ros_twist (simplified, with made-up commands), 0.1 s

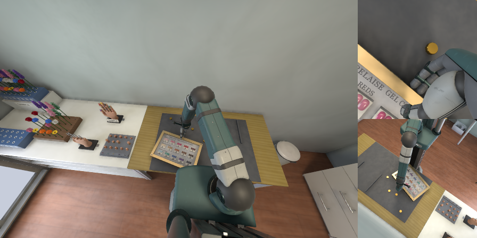R 453 204 54, -58 16 -80, 77 -21 -60, 29, tips 15 25 124, 21 69 125, 5 70 125. Base. Camera 11 181 967, 56 6 -83, 11 -99 0

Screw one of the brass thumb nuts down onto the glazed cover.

twist: {linear: {x: 0.019, y: -0.001, z: 0.007}, angular: {x: 0.00, y: 0.00, z: 0.00}}
gripper: {position: 0.029}
thumb: {thumb_x: 0.000, thumb_y: 0.000, thumb_z: 0.000}
index: {index_x: 0.000, index_y: 0.000, index_z: 0.000}
middle: {middle_x: 0.000, middle_y: 0.000, middle_z: 0.000}
cmd_vel: {linear: {x: 0.000, y: 0.000}, angular: {z: 0.00}}
